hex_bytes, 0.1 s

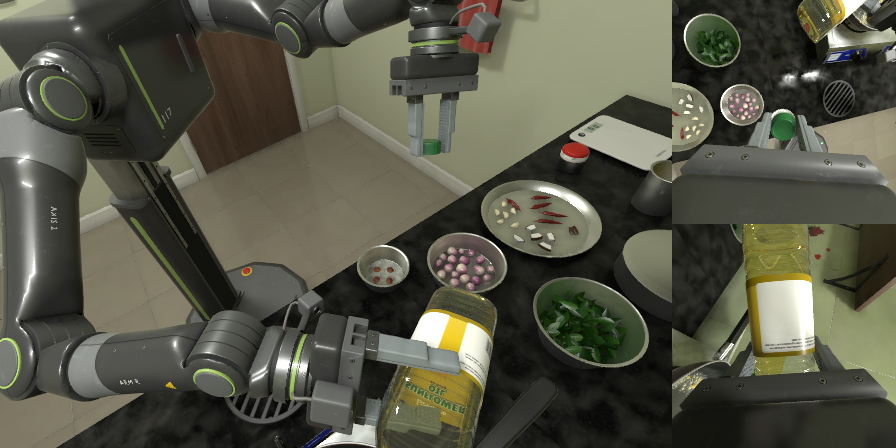R 51 370 122, 97 14 -19, 19 -92 33, 74. L 101 316 449, -5 92 -39, -94 -18 -30, 35. Camera 664, -9 72 69, 99 12 0

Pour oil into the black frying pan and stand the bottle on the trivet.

80A7F67EB8487FA73069E7A779E88D8317FF7E0C04
